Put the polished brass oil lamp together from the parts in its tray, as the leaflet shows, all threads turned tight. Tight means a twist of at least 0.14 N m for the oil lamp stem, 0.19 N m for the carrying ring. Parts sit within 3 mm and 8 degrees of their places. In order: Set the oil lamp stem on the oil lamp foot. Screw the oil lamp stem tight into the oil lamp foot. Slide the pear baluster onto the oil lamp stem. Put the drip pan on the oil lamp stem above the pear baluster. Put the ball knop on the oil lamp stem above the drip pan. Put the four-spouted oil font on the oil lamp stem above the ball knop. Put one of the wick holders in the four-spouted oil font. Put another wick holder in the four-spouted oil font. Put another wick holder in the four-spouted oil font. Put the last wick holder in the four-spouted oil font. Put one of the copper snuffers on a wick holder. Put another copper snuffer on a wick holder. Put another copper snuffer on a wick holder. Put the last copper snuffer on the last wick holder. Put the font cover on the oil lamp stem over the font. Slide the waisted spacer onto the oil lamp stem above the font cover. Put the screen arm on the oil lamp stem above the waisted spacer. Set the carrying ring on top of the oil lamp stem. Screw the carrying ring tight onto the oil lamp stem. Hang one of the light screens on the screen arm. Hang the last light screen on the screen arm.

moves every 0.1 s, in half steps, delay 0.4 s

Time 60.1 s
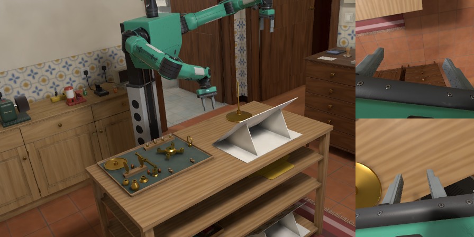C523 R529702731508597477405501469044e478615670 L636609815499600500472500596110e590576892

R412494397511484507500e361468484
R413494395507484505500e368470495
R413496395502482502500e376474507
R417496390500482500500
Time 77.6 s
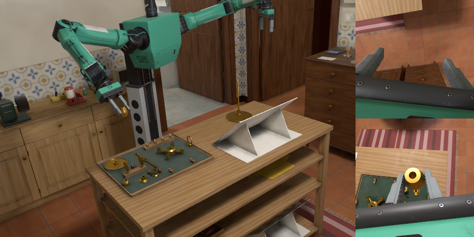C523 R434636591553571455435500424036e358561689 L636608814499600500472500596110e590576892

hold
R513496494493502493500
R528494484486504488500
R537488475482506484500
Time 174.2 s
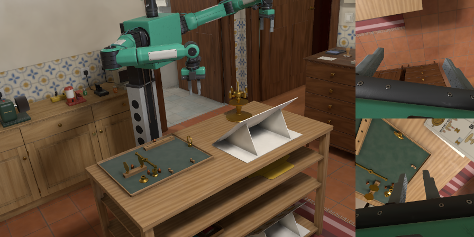C523 R508649652499600501598501482030e415592655 L636608814499600500472500596110e590577892

R417578434
R419582438
R422590444
R427598451e490506503
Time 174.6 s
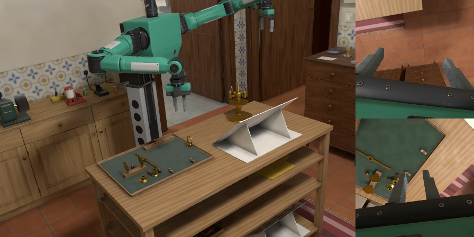C523 R489662635500600500598500483030e399596658 L636608814499600500472500596110e590577892

R436604456
R447606463
R456610474
R472598484
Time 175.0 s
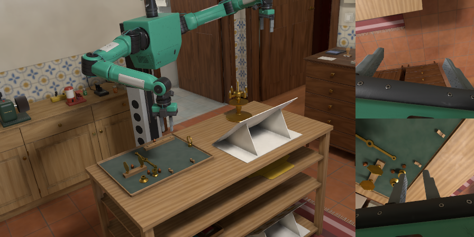C523 R471680622500600500598500483030e391599661 L636608814499600500472500596110e590577892

R485574494
R496546499
R498518502
hold
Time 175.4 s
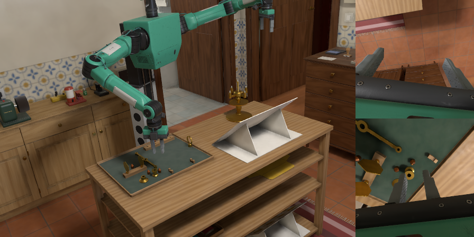C523 R459704613500600500598500483030e393602660 L636608814499600500472500596110e590577892

R498496502
hold
hold
R500498502
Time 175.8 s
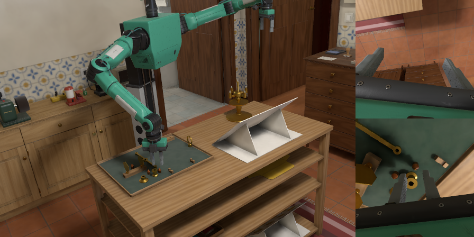C523 R457715612500600500598500483030e397606659 L636608814499600500472500596110e590577892

R503498504
R504496503
hold
hold
hold
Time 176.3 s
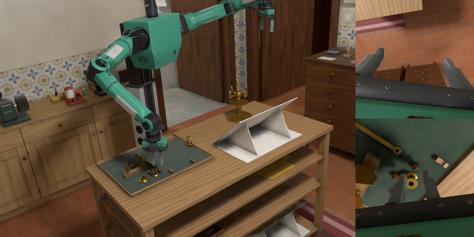C523 R457715612500600500598500483030e397606659 L636608814499600500472500596110e590577892

R499522504500502500500
R499544506
R499550504
R500544502
R498526502
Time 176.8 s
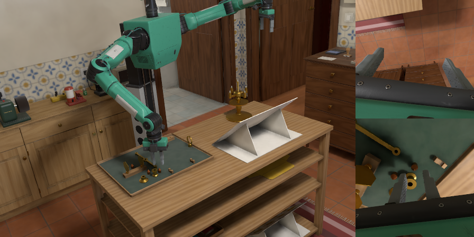C523 R458715612500600500598500483030e397606659 L636608814499600500472500596110e590577892

hold
R498496502
hold
R500496502500500498470
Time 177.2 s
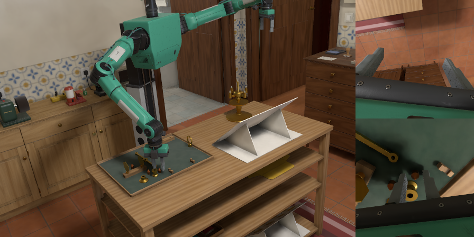C523 R458725613499600500598501482030e402611659 L636608814499600500472500596110e590577892

hold
R498498502500500500500
hold
R498494502
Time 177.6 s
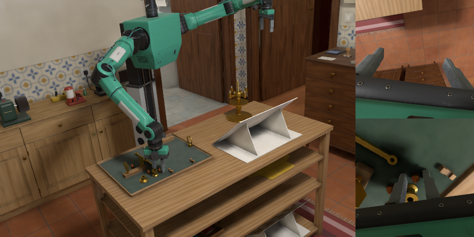C523 R458726613500600500598500482030e402611659 L636608814499600500472500596110e590577892

R501472504
R505446507
R520420528
R537408554
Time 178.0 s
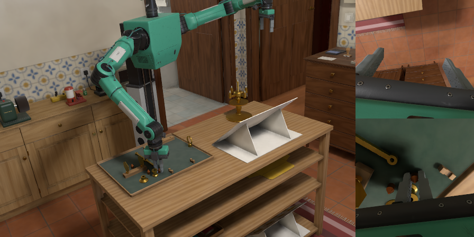C523 R458726613500600500598500482014e402611659 L636608814499600500472500596110e590577892

R556410575e482470502
R566422588e498476498
R576434597e513486494
R578444601e527494490
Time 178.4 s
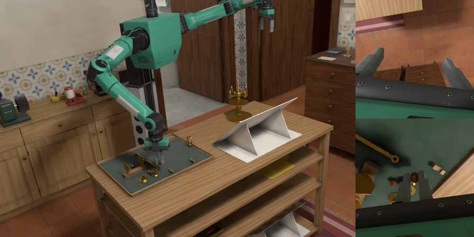C523 R461714617500600500598500482014e397607659 L636608814499600500472500596110e590577892

R578450603
R579454605
R581458606
R581462606
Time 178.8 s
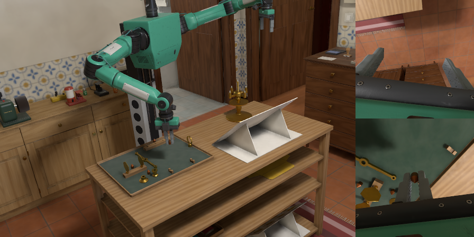C523 R476698635500600499598500482014e395602660 L636608814499600500472500596110e590577892

R581464606e585502485
R583466606e597500487
R583468606e600504491
R581472606e606506496
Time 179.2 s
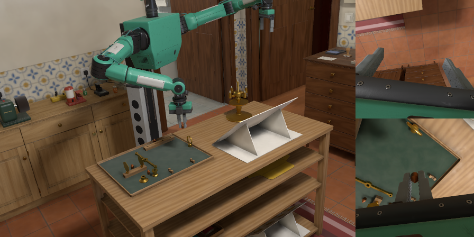C523 R493689657500600499598500481014e403602657 L636608814499600500472500596110e590577892

R581472606e615504503
R583472608
R583476608
R583478606
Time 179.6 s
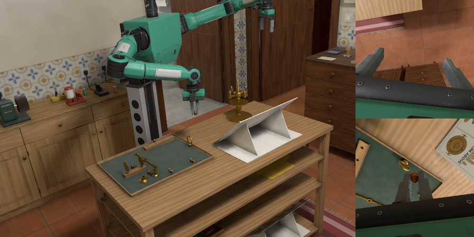C523 R511682679500600499598500481014e422602654 L636609814499600500472500596110e590577892

R581478606
R581480606e625502546
R583484608e624498554
R583486606502500500500
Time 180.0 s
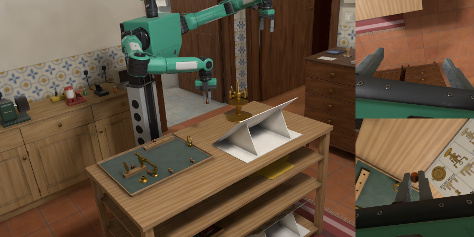C523 R529677702500600499598500481014e446603656 L636609815499600500472500596110e590577892

R580492602
R571496593
R554504571
R535508548
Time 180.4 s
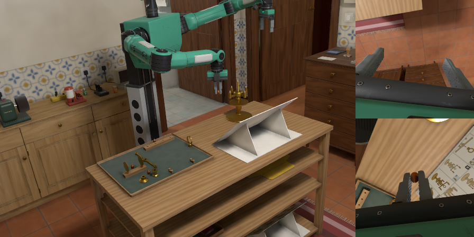C523 R547674725500600500598500481014e472603665 L636609815499600500472500596110e590577892

R515506522
hold
hold
hold
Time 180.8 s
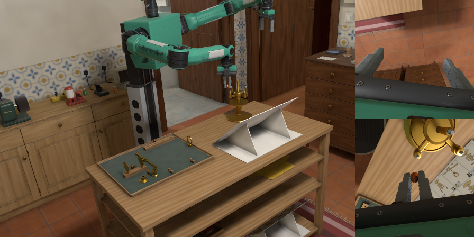C523 R562674743499600500598501482014e492605679 L636609815499600500472500596110e590577892

hold
hold
R496500499
R494500499
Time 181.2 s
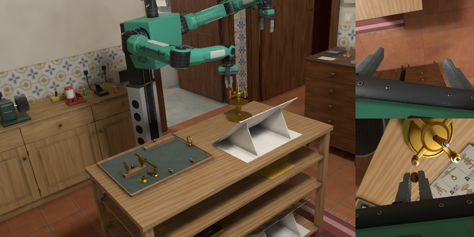C523 R563674744500600500598500481014e495606681 L636608815499600500472500596110e590577892

hold
R496498499
hold
hold
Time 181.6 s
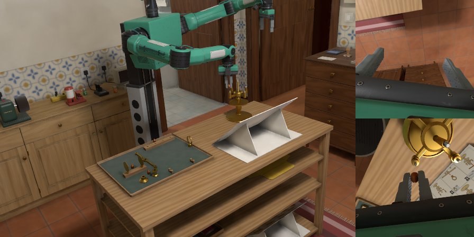C523 R563674744500600500598500482014e495606681 L636609815499600500472500596110e590577892

R503506510500498500500
R508516517
R506522515
R501522506500500500500
R498518500
